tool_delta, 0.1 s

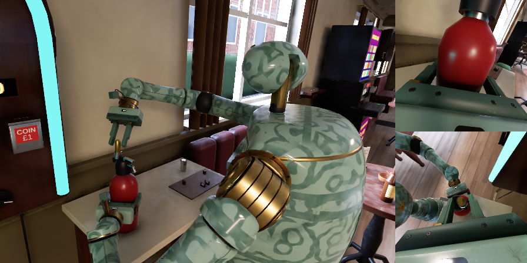R -245 325 800, -11 76 -64, -98 1 18, 34. L -226 524 789, 2 0 100, 100 0 -2, 93. Base. Camera 647, 2 32 95, 100 -6 0

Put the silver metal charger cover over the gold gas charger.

R517498471500499497522 L498501500500500500490 B500500500
